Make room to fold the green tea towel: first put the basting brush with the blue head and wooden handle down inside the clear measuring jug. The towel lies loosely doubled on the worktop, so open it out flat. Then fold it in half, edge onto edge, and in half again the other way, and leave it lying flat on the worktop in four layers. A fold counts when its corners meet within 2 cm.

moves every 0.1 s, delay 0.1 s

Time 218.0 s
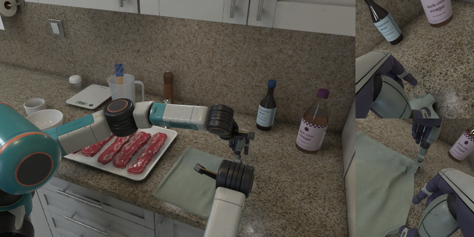C532 R536661394484598513555498584022t515519622i515576623m506536587r492531578l482532570e500649300 L556661439518598490450501414023t515481622i515424623m506463587r491468578l482468570e455628446

hold
R500500500 L500500500
R500500501 L500500501
L499499501
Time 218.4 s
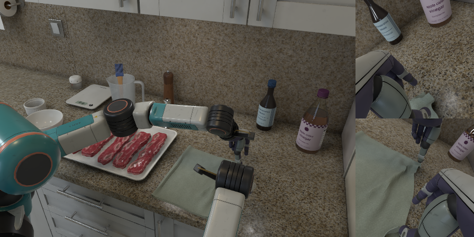C532 R535660393484598513555498584022t515519622i515576623m506536587r492531578l482532570e499649299 L555661439518598490450501414023t515481622i515424623m506463587r491468578l482468570e455628446

hold
hold
hold
hold
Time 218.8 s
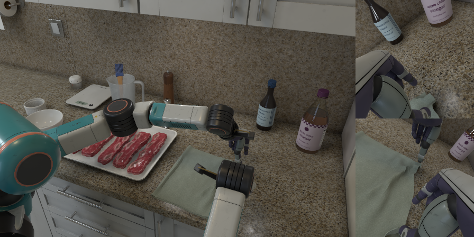C532 R536661394484598513555498584022t515519622i515576623m506536587r492531578l482532570e500649300 L555661439518598490450501414023t515481622i515424623m506463587r491468578l482468570e455628446

hold
hold
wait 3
R498504499497501499500 L499505494497500499500
R496509498494501498500 L498510489495500498500
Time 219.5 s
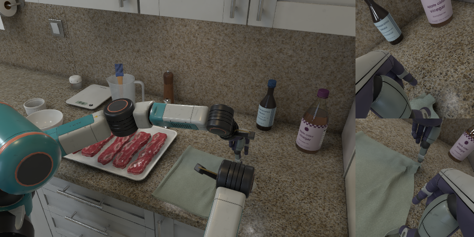C532 R536661394483598513555498584022t515519622i515576623m506536587r492531578l482532570e500649300 L556661440518598490450501414023t515481622i515424623m506463587r491468578l482468570e455628446

R495513499493500499500 L497513489495500498500e498504507
R496516498494500499500 L499515490496500499500
R498516497 L500517494
R499515496 L500516497
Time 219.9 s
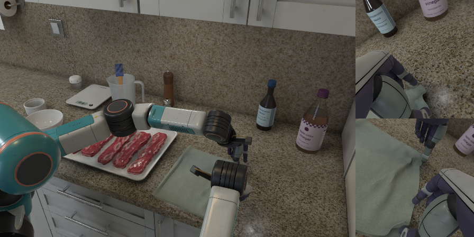C532 R534666393486599504555505583022t515519622i515576623m506536587r492531578l482532570e500649300 L555667435520597484450496414023t515481622i515424623m506463587r491468578l482468570e454630448

R497511495 L501512503
R496506492 L501506507499500499500
R495502490 L502502509
R494501489 L503500511499500498500
